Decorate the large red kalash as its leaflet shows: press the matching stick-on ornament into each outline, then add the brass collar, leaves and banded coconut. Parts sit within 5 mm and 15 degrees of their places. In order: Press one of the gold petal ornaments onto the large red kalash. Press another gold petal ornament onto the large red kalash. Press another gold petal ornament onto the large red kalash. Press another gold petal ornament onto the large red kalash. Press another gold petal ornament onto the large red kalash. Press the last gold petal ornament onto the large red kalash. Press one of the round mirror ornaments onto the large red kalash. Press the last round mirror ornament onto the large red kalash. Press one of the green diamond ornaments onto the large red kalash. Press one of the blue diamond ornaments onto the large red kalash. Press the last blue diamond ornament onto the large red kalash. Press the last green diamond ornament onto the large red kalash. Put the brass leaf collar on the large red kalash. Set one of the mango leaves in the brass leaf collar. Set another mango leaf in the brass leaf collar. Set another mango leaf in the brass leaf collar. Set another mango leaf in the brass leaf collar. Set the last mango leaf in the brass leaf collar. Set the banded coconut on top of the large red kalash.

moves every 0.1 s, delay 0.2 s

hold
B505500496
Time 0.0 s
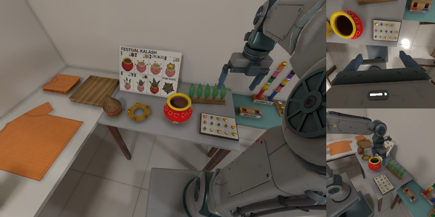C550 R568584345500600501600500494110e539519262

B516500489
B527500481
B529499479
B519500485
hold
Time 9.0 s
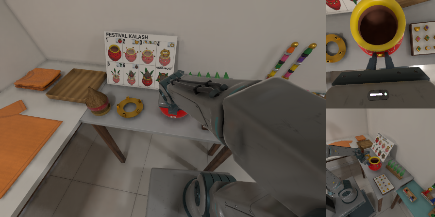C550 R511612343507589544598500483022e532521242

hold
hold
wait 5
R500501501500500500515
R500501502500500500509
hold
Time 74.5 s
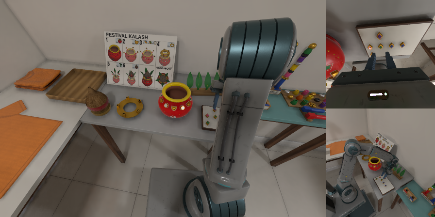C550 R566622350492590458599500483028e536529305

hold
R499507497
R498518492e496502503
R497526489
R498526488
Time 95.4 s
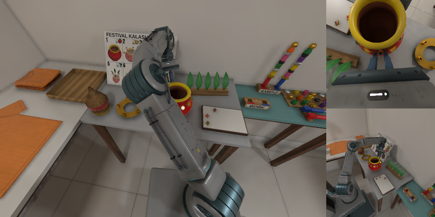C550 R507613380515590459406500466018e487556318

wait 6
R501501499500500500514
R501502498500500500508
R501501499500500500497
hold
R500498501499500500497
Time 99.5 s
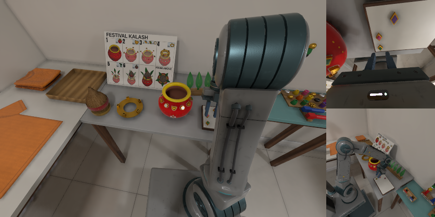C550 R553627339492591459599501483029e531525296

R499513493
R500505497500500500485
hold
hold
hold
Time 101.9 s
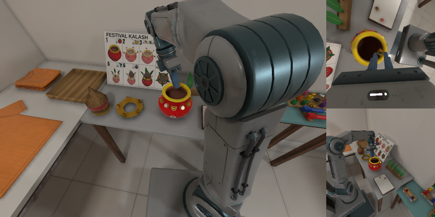C550 R510590356531594484520477405018e520523284

R466525516512516492500
R479524511507509496500
R491515505
hold
R501500500500500500500
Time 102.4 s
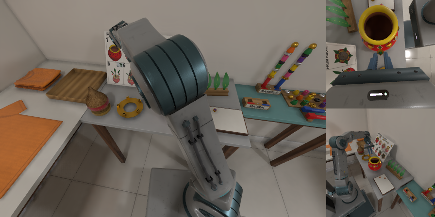C550 R488601366544589493483500401018e499533292

hold
hold
R504509499500500500509
R508518498
R511525498
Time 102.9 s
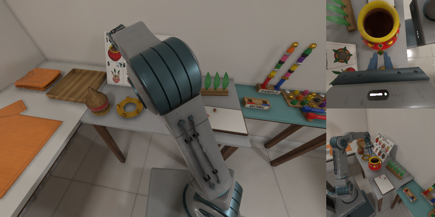C550 R488601366544589493483501402018e499533292

R512524498
R511519498
R510512499
R507506499
R504503499
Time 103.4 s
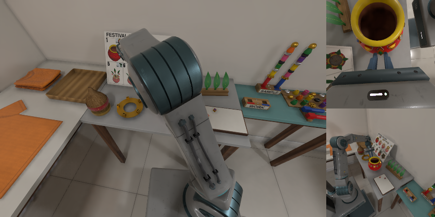C550 R493612365544589493483500402018e500533293

R503502499500500500509
hold
hold
R501501500500500500500
hold
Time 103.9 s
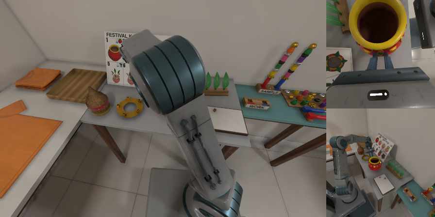C550 R495613365544590493483501402019e500532292

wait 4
R502501500500500500514
R502501500500500500507
hold
hold
R499500500
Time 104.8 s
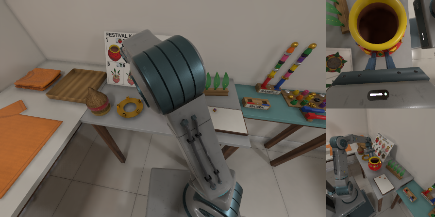C550 R495613365544590493483501402026e501532292

R497498500
R493495501
R488492501500499501500
R477490498499495505500
R465491493498491510500
R452500485497484517500
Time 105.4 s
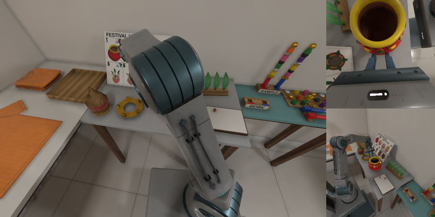C550 R493612365544590493483501401026e500532292

R444513479496478522524
R443523475497475524500
R448528477499476523500
R462528482500482517500
R476525489501489511500
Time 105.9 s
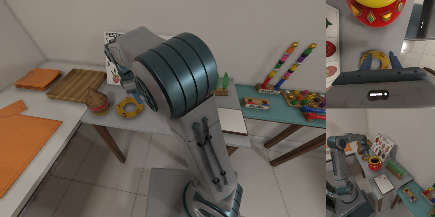C550 R469614357518598498513495401050e503530289

R489516495501495506500
hold
hold
hold
hold
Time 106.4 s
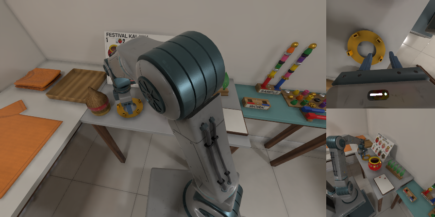C550 R458624352500600500532500405050e504529288

R501510500500499500500
R501520500
R501527501
R500526501
R501524500
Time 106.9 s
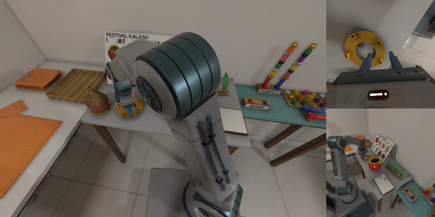C550 R458630352500600500533500405050e503530289

R500518500
R500510500
R500504500500500501475
hold
hold
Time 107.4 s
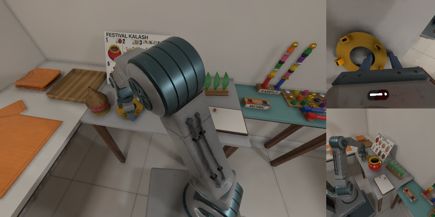C550 R458638352500600500533500405045e500532292

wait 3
R500497500
R500487500
R501474501501500500500
R505458500501499500500
R511448500
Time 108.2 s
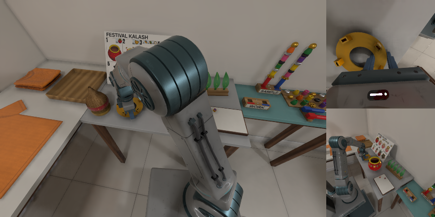C550 R458634352500600500533500405034e502531290

R521443500500498500500
R531445499500497500500
R541451498500497499500
R548457497500497499500
R554466498500497500500
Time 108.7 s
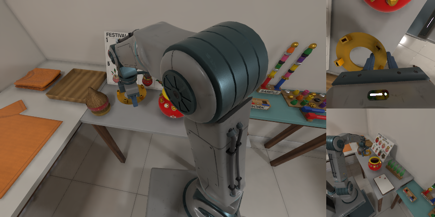C550 R468610352499600501536501407034e513525284

R558472498500497500500
R562479497500497499500
R562484497500497499500
R563492497500497500500
R560499498500497500500
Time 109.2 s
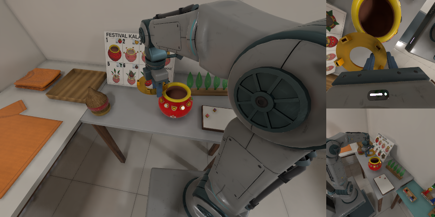C550 R499595350500600500541500409034e534519271

R547508498
R531512498
R515510499
hold
hold
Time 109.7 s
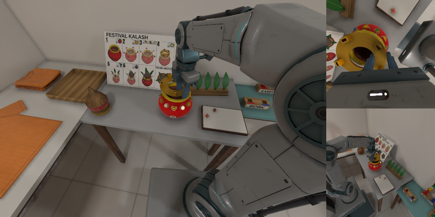C550 R519597349500600500544500410034e540519267

hold
hold
R500500500
R500502500
R500504500
R500505500
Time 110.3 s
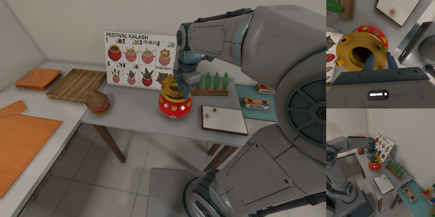C550 R520598350500600500544500410034e540519267

R500505500
R500505500
R500505500
R500505500
R500505500
